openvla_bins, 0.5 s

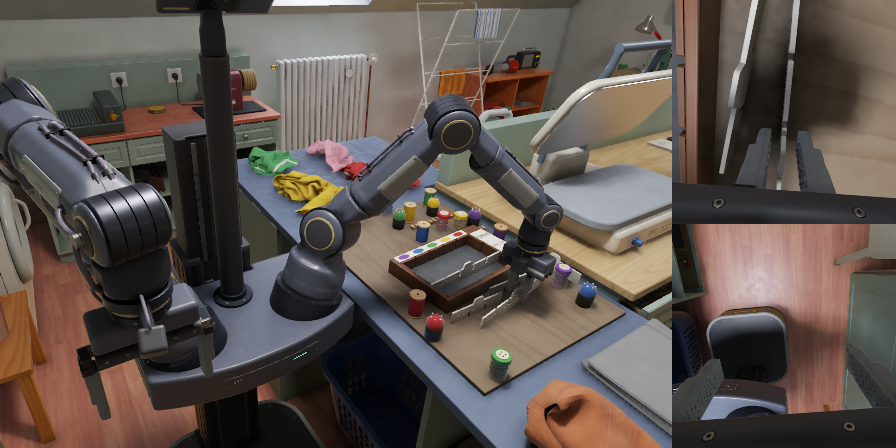R -214 193 573, -4 87 50, -84 24 -49, 110. L 441 165 1157, -5 87 50, 66 40 -64, 22. Base. Camera 1598, 4 -87 -50

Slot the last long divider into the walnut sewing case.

128 128 128 128 128 128 255 127 134 132 128 128 128 0 128 128 128
